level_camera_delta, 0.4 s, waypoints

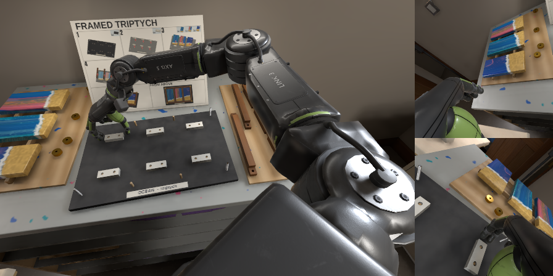R -296 457 403, 1 100 0, -98 0 -22, 66, tips 15 6 124, 24 87 125, 6 87 126, -10 40 66, -21 39 60. L -479 279 54, 0 100 1, 66 1 -75, 96, tips 15 12 123, 21 -106 124, 4 -106 125, -13 -107 122, -28 -104 102. Base. Head -41 50. Camera 493, 0 77 64, 100 0 0

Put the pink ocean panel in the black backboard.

R507401505510486501499t500500500i500500500m500500500r500500500l501500499 L500499500500500500500 E500500
